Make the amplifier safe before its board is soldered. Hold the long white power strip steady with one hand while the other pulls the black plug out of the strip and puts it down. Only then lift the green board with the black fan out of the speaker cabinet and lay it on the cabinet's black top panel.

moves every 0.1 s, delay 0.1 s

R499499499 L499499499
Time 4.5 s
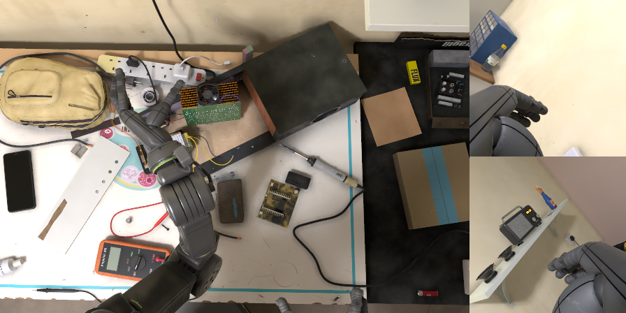C579 R526658232489512599599500511081t513490603i518589604m503590605r489590602l476588586e539611137 L463679315517508598598500483081t513510603i518411604m503411605r489410602l476412586e476746238

L499498499501500501500
L498495500503499505500
R500500498 L496488501507499513500
L495480503512498522500e472509506
L497472504517497532500e459511508
L504468505522498542500e446512509
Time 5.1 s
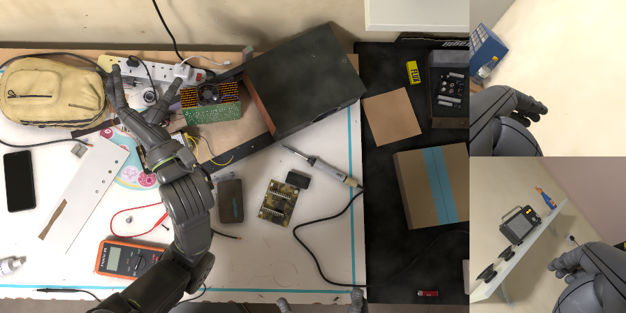C579 R526658232489512599599500511081t513490603i518589604m503590605r489590602l476588586e539611137 L462675316515502599597518485081t513510603i518411604m503411605r489410602l476412586e468749240

L515469506526500550500e430510511
L528477509529504555500
R499499499 L538496517528512558500
L542524530522523558500e394482512
L535556545508534557500e390466512
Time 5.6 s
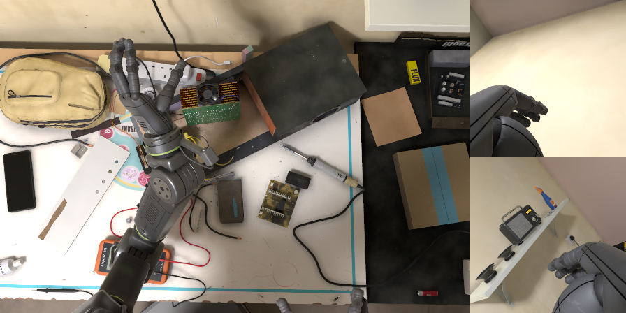C579 R526658232489512599599500511081t513490603i518589604m503590605r489590602l476588586e539611137 L472665321528479594556583502081t513510603i518411604m503410605r489410602l476412586e433749245

L517582556490540552500e396450514
L492596559470538547500e408438516
L469599557455530541500e424428519
L450592552444518537500e440422522
L437578545441506532500e458422525
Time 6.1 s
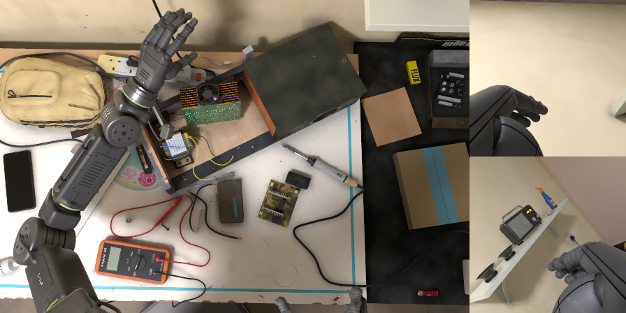C579 R526658232489512599599500511081t513490603i518589604m503590605r489590602l476588586e539611137 L475703343569537562482592464081t513510603i518411604m503410605r489410602l476412586e397726252

L432560537442494527500
L434544530446484524500
L442529523453478520500e498441527
L453518517462477517500e505452524
L464509511472478513500e508463521
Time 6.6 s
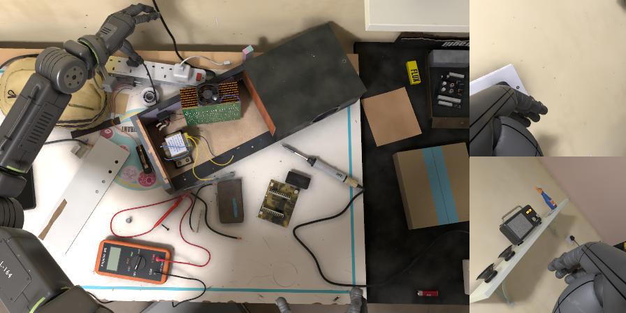C579 R526658232489512599599500511081t513490603i518589604m503590605r489590602l476588586e539611137 L448727356543589513469529409081t513510603i518411604m503410605r489410602l476412586e390698263

L475504507480483510500
L485501503488488507500
hold
L497500499
hold
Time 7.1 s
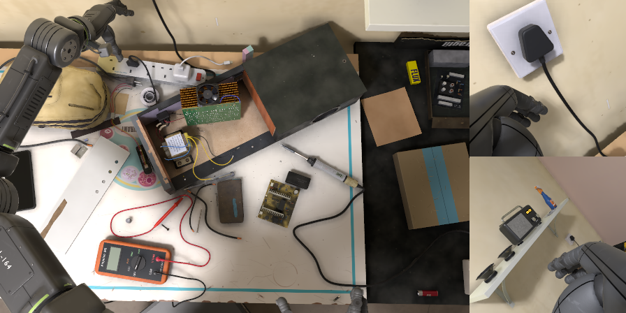C579 R526658232489512599599500511081t513490603i518589604m503590605r489590602l476588586e539611137 L439730358531595498486503401081t513510603i518411604m503410605r489410602l476412586e393692267

hold
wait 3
L500498497
L500497497
hold
hold
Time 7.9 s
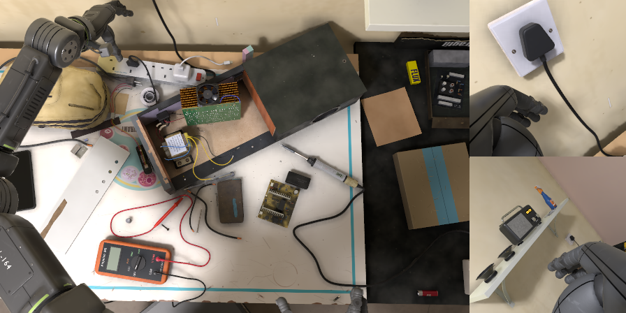C579 R526658232489512599599500511081t513490603i518589604m503590605r489590602l476588586e539611137 L439729358531595499486503401081t513510603i518411604m503410605r489410602l476412586e392692266

hold
R500500498 L499499498
R500503498e499503502 L499503498e500503500
R500510498e499510502 L500509498e500509500
R500518498e499518502 L500517498e500517500
R500526498e500524504 L500525498e500523500
R500530498e500527506 L500529499e500526500
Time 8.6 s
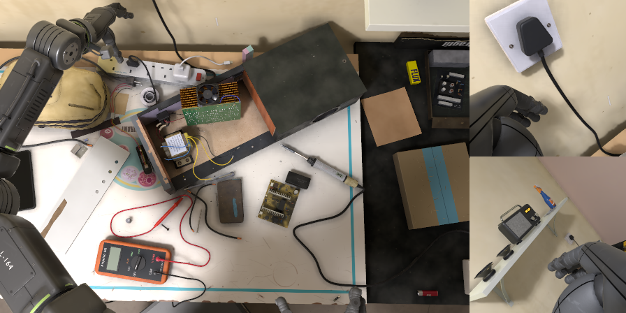C579 R526662232489512599599500511081t513490603i518589604m503590605r489590602l476588586e539616138 L439733358531595499486503401081t513510603i518411604m503410605r489410602l476412586e392697266

R499529498e500527505 L500529499e500526500
R499526499e499526503 L500526499e500526501
R499524499e499526501 L500524498e500525500
R500526498e499526502 L500524498e500526500
R500525498e500526501 L500524498e500526500
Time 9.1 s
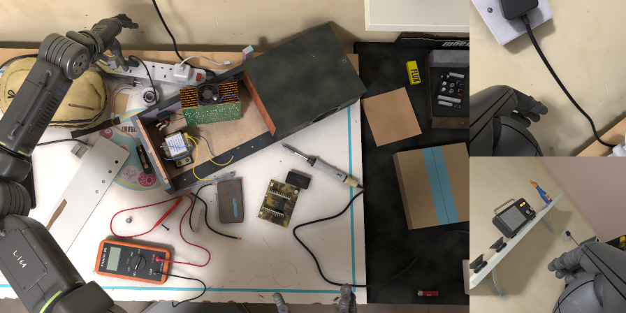C579 R526674232489512599599500511081t513490603i518589604m503590605r489590602l476588586e539627139 L439746358531595499486503401081t513510603i518411604m503410605r489410602l476412586e392708266

R500526498e500526502 L500525498e500526500
R500524498e500526501 L500524499e500525500
R500524498e499525500 L500523499e500525500
R500523498e499525499 L500522499e500525501
R500519498e498525496 L500519498e500525500
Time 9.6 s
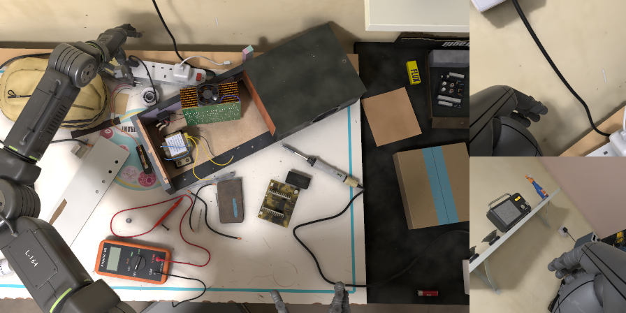C579 R526686232489512599599500511081t513490603i518589604m503590605r489590602l476588586e539638139 L439757358531595499486503401081t513510603i518411604m503410605r489410602l476412586e392719266

R500513498e499519496 L500512498e500518500
hold
R500501498
hold
L499500499
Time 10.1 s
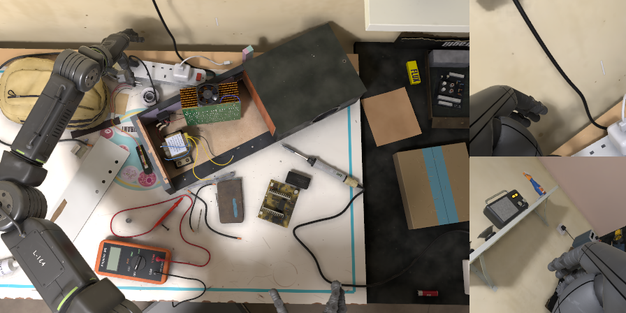C579 R526690232489512599599500511081t513490603i518589604m503590605r489590602l476588586e539643137 L439761358531595499486503401081t513510603i518411604m503410605r489410602l476412586e392724266

hold
hold
R498503502500498500500t500504501i500496501m500495500r500495500l500497502 L503502499t500495501i500505501m500506500r500506500l500504502
R495508506499496500500t500512503i500494502m500496501 L507506500t500489501i500511501m500511500r500511500l500508504
R491515515498493500500t500501500i500499500m500498500r500499500l500499501 L514514502t500492502i500505501m500504500r500506500l500504502e508500508
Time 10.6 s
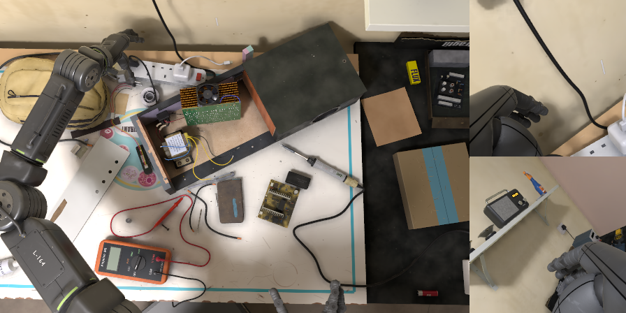C579 R525691233487512598599500513080t513493604i518586605m503586605r490586602l476586587e540643138 L440762358531595499486503401077t513506604i518416605m503416605r490415602l476416588e393723267

R487523523496489501500t500501500i500499500m500498500r500499500l500499501e520516532 L520521505t500476502i500512502m500507500r500506500l500505502e511501510
R483531532495485501500e525523541 L525527506t500498500i500502500m500503500l500499499
R480537537494482501500e524527545 L526531506t500489500i500507500m500504500l500503501
R478540541493480501500e520530547 L523533505t502475496i500514500m500508500
R475542543493478501500e527541547 L517534503t500505499i500498499m500501500r500501500
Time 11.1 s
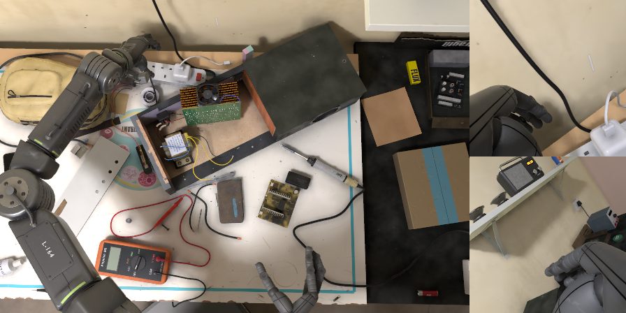C579 R517704247467519592594503533076t513494604i518581607m503585605r490585602l476584588e548652155 L450774361531595498486503401050t513487606i518428606m503423605r490421602l476420589e399720272

R474543544493478501500e536555546 L511534501i500495499l500500501
R475543544493478501500e539566543 L506533500
R476542544493479501500e534572540 L503530500
R477541542493479501500e527575535 L501526499e523490513
R478537538494481501500e518568529 L500521498e519496510
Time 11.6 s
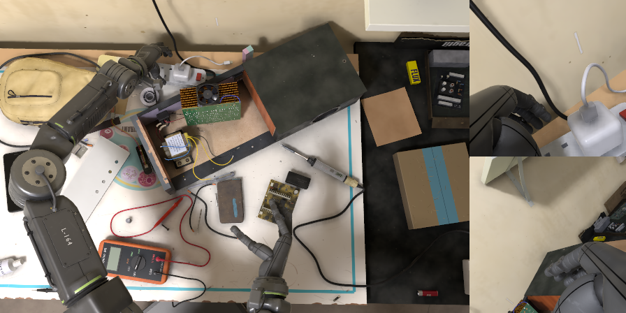C579 R507721264442527577581509558076t513494604i518581607m503584605r490585602l476585588e559672170 L453787362531595498486503401063t513498605i518423605m503423605r490422602l476420590e406714278

R482531532495484501500e508555524 L499516498e514500507
R486522523497488501500e501537518 L498511498e510501505
R491515515498492501500e499524512 L498507497
R495508508e498513507 L499503497
R498503503500498500500e499507503
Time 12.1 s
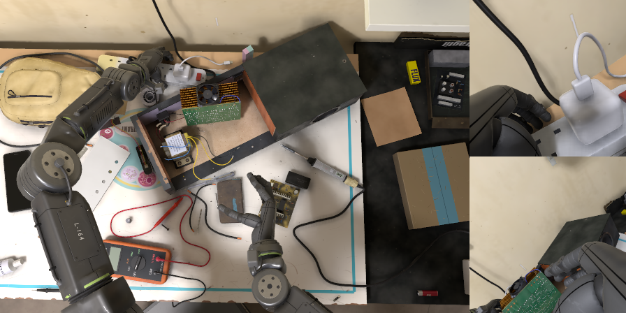C579 R499733276427531561567515572076t513494604i518581607m503584605r490585602l476585588e563694180 L452794362531595499486503401064t513499605i518423605m503423605r490422602l476420590e412713281

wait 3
R500499498
hold
Lt500497500i500505500m500505500r500505500l501503501
hold
Lt500497500i500505500m500505500r500505500
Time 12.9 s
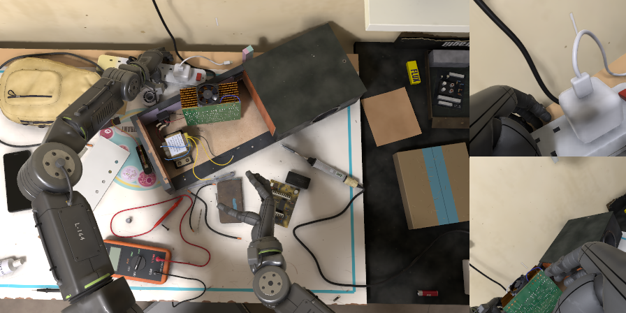C579 R499733276427531561567514573076t513494604i518581607m503584605r490585602l476585588e563695180 L452794362530595499486503401060t513497605i518425605m503425605r490424602l477422590e412713281

Lt500497500i500505500m500505500r500505500l500507501
Lt500497500i500505500m500505500r500505500l500507501
Lt500497500i500505500m500505500r500505500l500506500
Lt500502500i500505500m500505500r500505500l500505500
Li500505500m500505500r500505500l500505500
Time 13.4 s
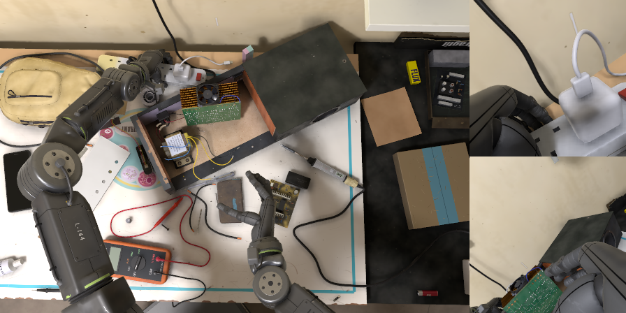C579 R499733276427531561567514573076t513494604i518581607m503584605r490585602l476585588e563695180 L452794362531595499486503401050t513495605i518432605m504432605r490432602l477431592e412713281

Li500505500m500505500r500505500l500505500
Li500505500m500505500r500505500l500505500
Li500505500m500505500r500505500l500505500
Lt500496500i500502500m500501500r500506500l500505500
Lt501479499i500509498m500504499
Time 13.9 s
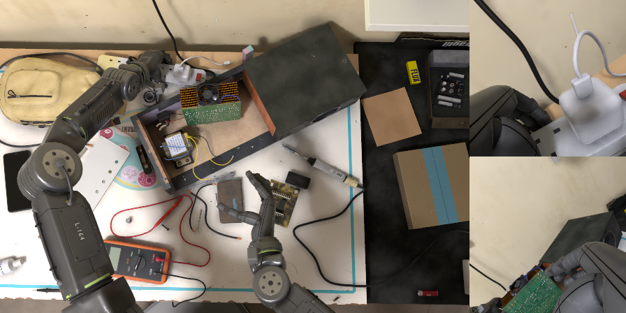C579 R499733276427531561567514573076t513494604i518581607m503584605r490585602l476585588e563695180 L452794362531595499486503401047t513498605i518439605m504439606r490439602l476438592e412713281

Lt503459492i499518495m500508497r500505499
Lt504449483i499524491m500512495r500507498l501503500
Lr500508498
Lt504450482i500527490m501515495l501504500
Lm501515495
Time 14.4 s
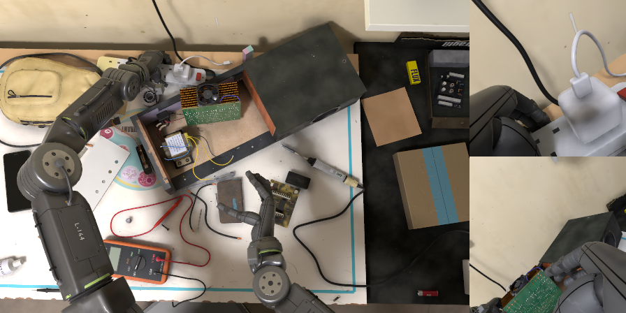C579 R499733276427531561567514573076t513494604i518581607m503584605r490585602l476585588e563695180 L452794362531595499485503401042t513494605i516440605m503439605r489440603l476440592e412713281

hold
Lr501508498
hold
hold
hold
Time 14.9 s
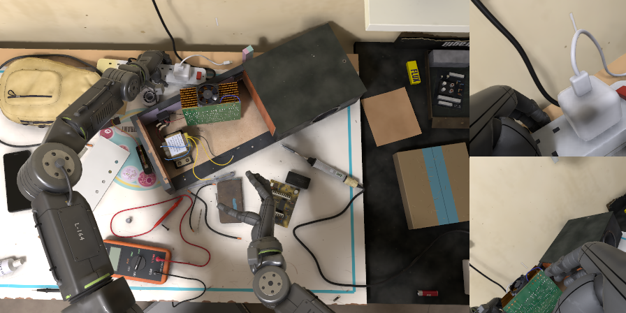C579 R499733276427531561567514573076t513494604i518581607m503584605r490585602l476585588e563695180 L452794362531595499486503401042t515494605i517440605m503440605r489440602l476441592e412713281

Lt501450481l501503499
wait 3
Lt500451481r501508498l502503500
L500498497
hold
Lt499450482
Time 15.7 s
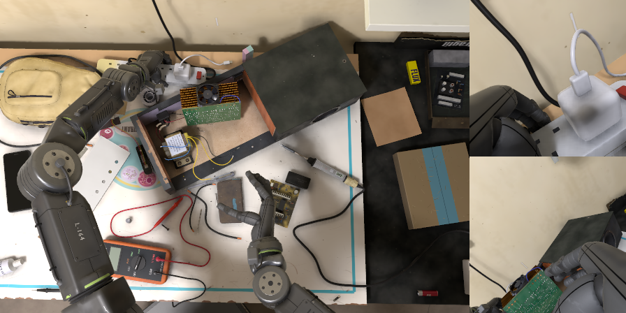C579 R499733276427531561567514573076t513494604i518581607m503584605r490585602l476585588e563695180 L452794362531595499486503401042t515494604i517440605m503440605r489441602l477441592e412713281

L500497497
L500497497500500499500
hold
hold
L501496498
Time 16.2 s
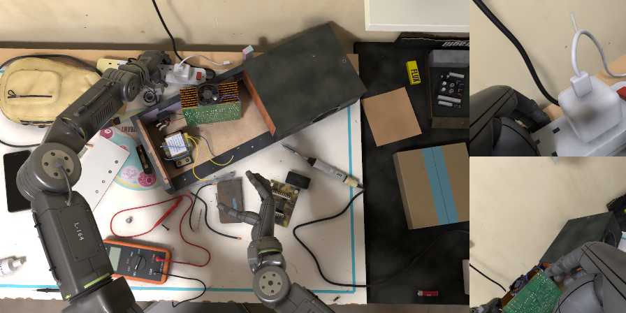C579 R499733276427531561567514573076t513494604i518581607m503584605r490585602l476585588e563695180 L452794362531595499486504401042t514494605i517440605m503440605r489441602l476441592e412713281

L501493499
L502488501
L502482502e503492500
L504476502500499498500t499450482m500514496e499492499
R500499498 L505470501500498495500e495492497
L506463498499497492500
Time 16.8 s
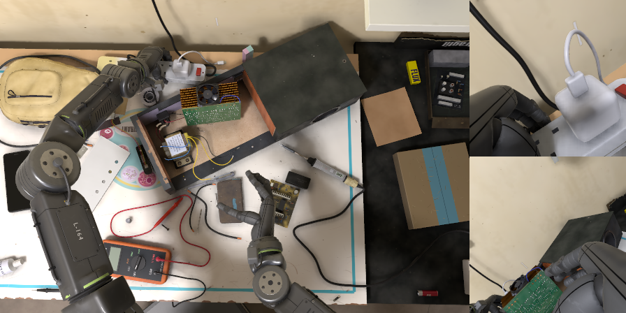C579 R499733276427531561567514573076t513494604i518581607m503584605r490585602l476585588e564695180 L453789364533595499486503401042t513494604i517440605m503440605r489440603l476441592e411711280

L506460495499497489500
Re499500501 L507462492499497488500e480499489
L508466491499497487500e487491491
L508468490499497488500e492483494
L506467489499497487500
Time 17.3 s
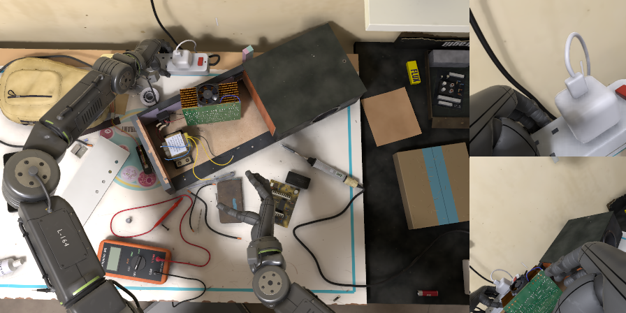C579 R499733276427531561567514573076t513494604i518581607m503584605r490585602l476585588e564695180 L457775362548588499492504400042t513494604i517440605m502440606r489440603l476440592e404708276

L505465485498497485500
L502463480498499482500
L500464475497502481500
L498467471498506481500
L497472467497509482500t500450482m502514495r501509497l501503500
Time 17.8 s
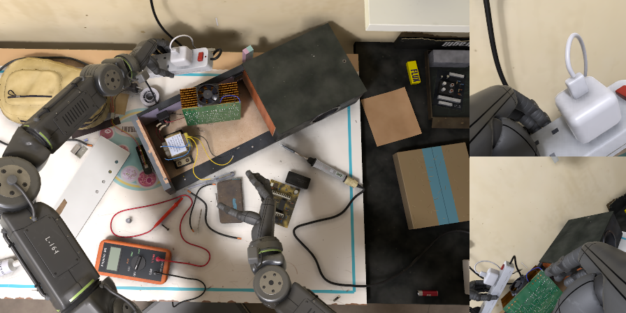C579 R499733276427531561567514573076t513494604i518581607m503584605r490585602l476585588e564696180 L460761355568573498494502400042t512494604i517440605m502440606r489440603l476440592e396702269

L495476464498512483500
L493480462497515485500
L491485462498518488500
L489491462498520493500e484523485
L490495464500522497500e489520490
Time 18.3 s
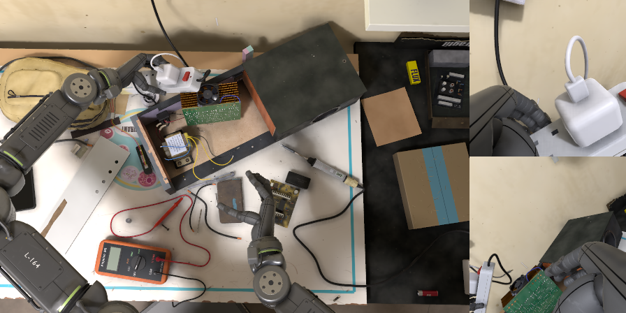C579 R499733276427531561567514573076t513494604i518581607m503584605r490585602l476585588e564696180 L458752340581556481476502403042t509494604i517441605m504440606r489439603l476438592e385710260

L492497467501523501500t504450483i500525491m500514495r501509497l501504499e495515496
Re499500501 L496498471503523504500e500513500
L501499474505522507500t506450483i500524491l500504500e503512503
R499499499 L505499476506521509500
R498502501 L509499477507520511500t508450483l500505500
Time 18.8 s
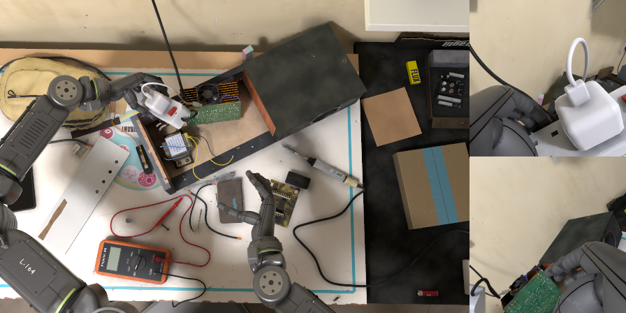C579 R499733276427531561567514573076t513494604i518581607m503584605r490585602l476585588e564695180 L456752326569559458446504416042t507495604i518441605m504440606r490438603l476437592e384716258

R495505504e496510507 L511499477506519512500
R492508509e494519511 L513498477506517512500
R488512514e492531515 L513499476504514512500t509450482r500509497
R485515518e488537518 L513500478503510511500
R484517519e486541518 L511501481502506509500
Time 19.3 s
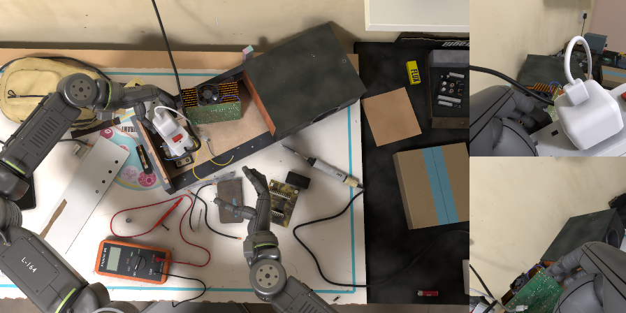C579 R496737281427531561567514573076t513494604i518581607m503584605r490585602l476585588e561704185 L460754317546572448426499433042t509495604i518441605m504440606r490438602l476437592e386714260

R485516518e485539516 L508502485502504507500e501498501
R488513514e486533513 L505502489t510449482l499505500e500495501
R492509509e489525509 L502502493e500496501
R495505505e492516506 Le500498502
Re495510503 L500500496
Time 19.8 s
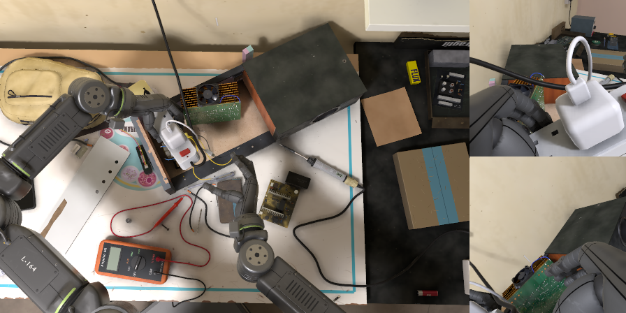C579 R491743288427531561567514573076t513494604i518581607m503584605r490585602l476585588e557717189 L462755313538576447422495437042t509494604i518441605m504440606r489438602l476437592e386713260

Lt511449482r501508498l500506499
hold
hold
hold
hold
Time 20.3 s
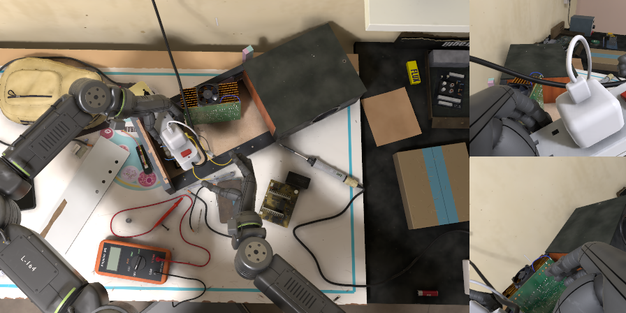C579 R491744289427531561567514573076t513494604i518581607m503584605r490585602l476585588e556718189 L463756313538576447422495437042t511495604i518441605m504440606r490439602l476438592e386712261

hold
R499498496
R499497495 Lt511449481r500508498
hold
hold
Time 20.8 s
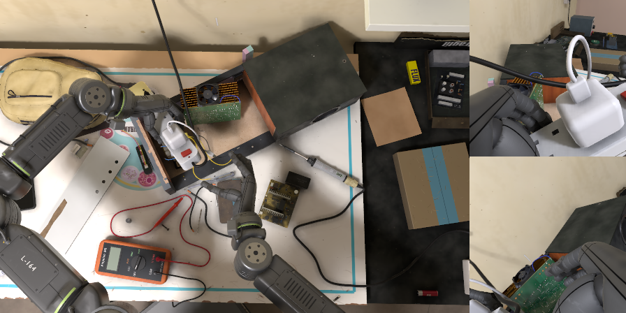C579 R490743288427531561567514573076t513494604i518581607m503584605r490585602l476585588e557718189 L463756313538576447422495437042t511495604i518441605m504440606r490439602l476438592e386712261

hold
R498499499
R495500500e494508504 L500498497
R490500503500501499500e489513507 L500498498
R485501505500501498500e485517509
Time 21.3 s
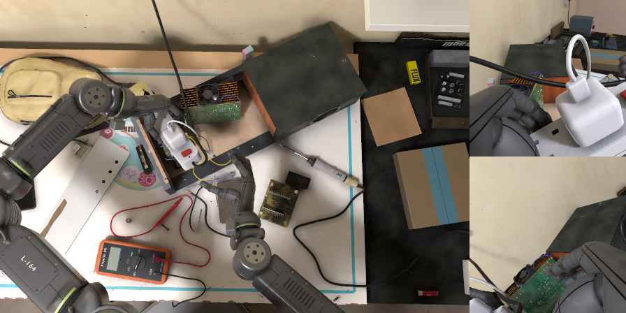C579 R489744289427531561567514573076t513494604i518581607m503584605r490585602l476585588e555720190 L463756313538576447422495437042t512494604i518441605m504440606r490439602l476438591e386713261

R482501507501501497500e480520511 L500497498
R480502507501501497500e478521511 L499497498
R480502508501501497500e476520511 Lt511449481m500515494
R479503508501502497500
R480502508501501497500e477500513
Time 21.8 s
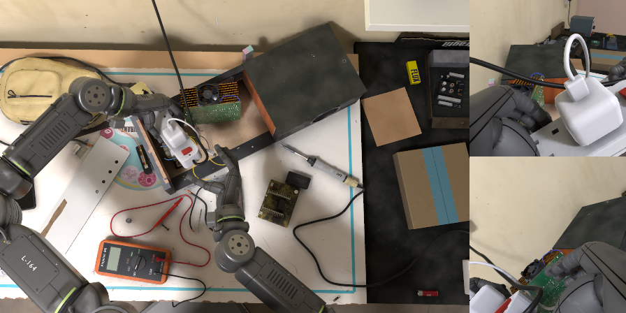C579 R481745293430534562569511572076t513494604i518581607m503584605r490585602l476585588e547728194 L463755313538576447422495437042t513494604i518441605m504440605r490439602l476439591e386713261

R481502506e480487513
R484501504500501498500e483483511
R487501501500501499500e485487509 L500498497
R492501499e490490506
R494500498i500504498
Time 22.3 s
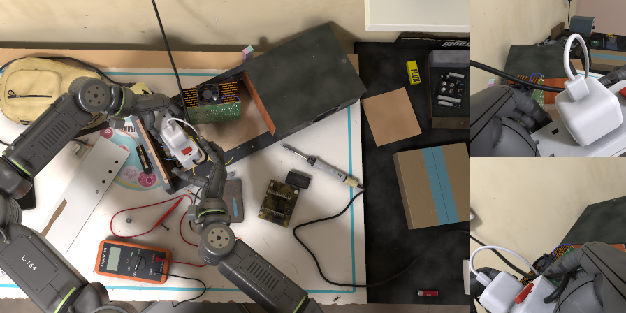C579 R474746296431536564570509571076t513494604i517582606m503584605r490585602l476585588e541723198 L462755313538576447422495437042t513494604i518441605m504440605r490439602l476439591e386713261

Ri500504498
Ri500504498
Ri501504497
hold
Ri501504497
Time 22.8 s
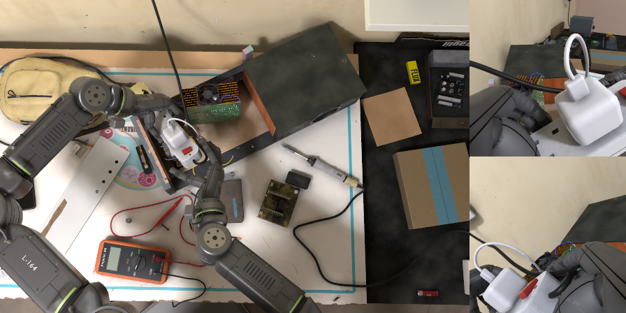C579 R474747296431536563570509571078t513495604i518585605m503584605r490585602l476585588e540722199 L463755314538576447422495437042t513494604i518441605m504440605r490439602l476439591e386713261

Ri500502499
Rt500505500i500491501m500495500r500495500l500498501 Ll501505500
Ri499488502
Rt500505500i500489502r500495500
Rt500505500i500491501m500495500r500495500l500498501
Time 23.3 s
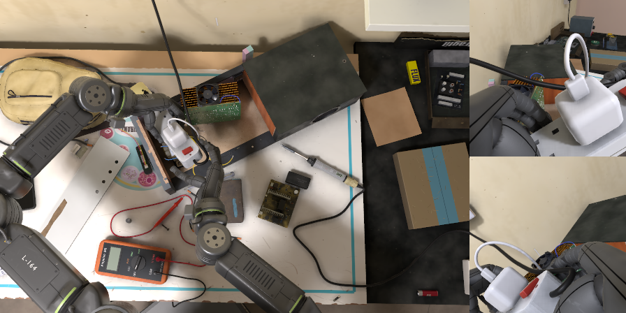C579 R474747296431536563570509571067t513499605i518578605m503580605r490580602l476583589e540722199 L463755313538576447422495437042t513494604i518441605m504440605r490439602l477439592e386713261

Rt500505500m500495500r500495500
Rt500505500m500495500r500495500l500498501
Rt500505500i499495500m500495500r500495500l500497501
Rt500505500i499495500m500495500r500495500
Rt500504500i500494500m500495500r500495500l501497501
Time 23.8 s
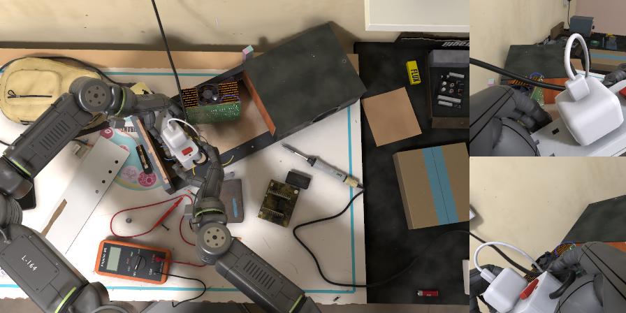C579 R474747296431536563570509571055t513506605i518575605m503573605r490573602l476579590e540722199 L463755313538576447422495438042t513495604i518441605m504440605r490439602l477439592e386713261

Rt500504500i500499500m500495500r500495500l501495502
Rt500504500m500500499r500495500l500490502
Rt500504500m500501500r500495500l500492501
Rt500504500r500495500
Rt500504500r500495500l500497499
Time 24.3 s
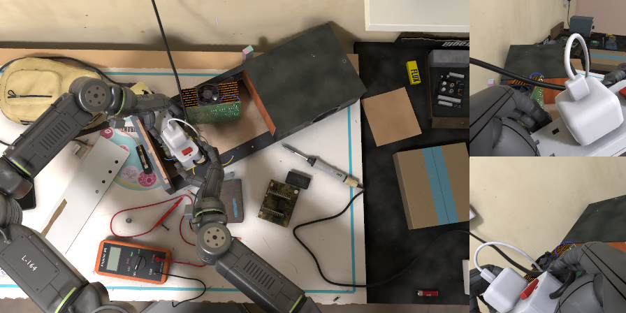C579 R474747296431536563570509571050t513512605i518576605m503572605r490565602l477569592e540722199 L463755313538576447422495438042t513495604i518441605m504440605r490439602l477439592e386713261

Rr500495500l500496500
Rt500499500r500501500l500501500
Rt501518496i499488500m500494499r500506500
Rt503535488i499478499m500489498r500506500
Rt505546478i499470496m500484497r500503500
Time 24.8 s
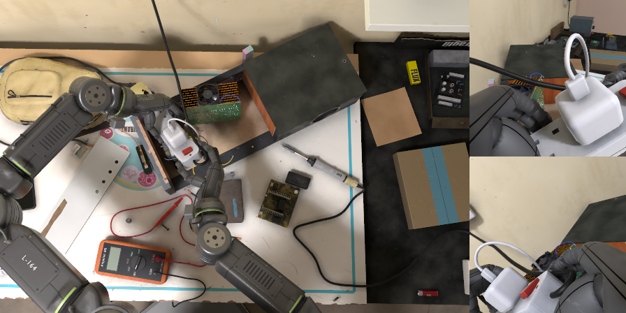C579 R474747296431536563570509571045t513516604i518575605m503572605r490567602l477569592e540722199 L463755313538576447422495437042t513494604i518441605m504440605r490439602l477439592e386713261

Rt506545478i499470495l500499500
Ri499469495m501483497r500498500l500498500
Rt506545477i499468494m501482496r500497500l500497500
Rt506545476i499467494m501481496r500497500l500497500
Rt506546476m500480496r500497500l500497500
Ri500466494
hold
Rt507546475r500499500l500499500
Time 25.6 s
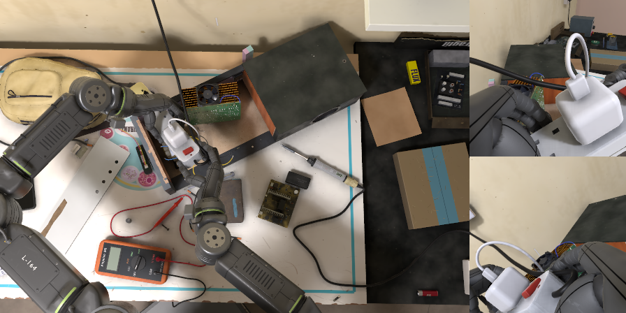C579 R474747296431536563570509571044t512517604i518575605m503572605r490563602l477565592e540722199 L463756313538576447422495437042t513494604i518441605m504440605r490439602l477439592e386713261

hold
Ri499466493
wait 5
L500497498500500501500
hold
hold
hold
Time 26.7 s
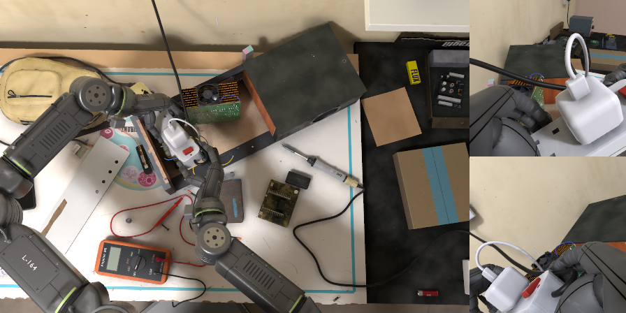C579 R474747296431536563570509571044t512517604i518575605m503572605r490563602l477564592e540722199 L463755314537576447422496438042t514494604i518441605m504440605r490439602l477440592e386713261

L500497498500500501500
hold
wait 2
L500498498500499500500t506462491i498518494m500510496r501506499l500503500
Lt502488500i499506499m500503499r500502500l500501500
Lt500501500i501499500m500499500r500499500l500499500
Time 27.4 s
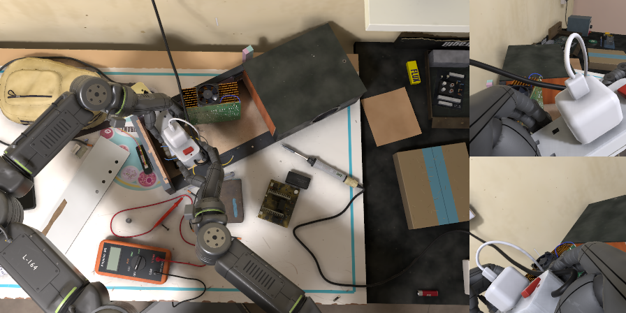C579 R474747296431536563570509571044t512517604i518575605m503572605r490563602l477564592e540722199 L463755314537576447421496439042t514495604i517440605m504440605r490440602l476440592e387713261

Lt501501500i501499500m500499500r500498500l500498500
Rt506547475 Lt501501500i501498500m500498500r500498500l500497500
Rl500499500 L499499498t501501500i500498500m500498500r500497500l500497500
Rm501479495r500499500 Lt500502499i500494500m500494500r500494500l500492500
Lt500503500i500488500m500489500r500489500l500487500
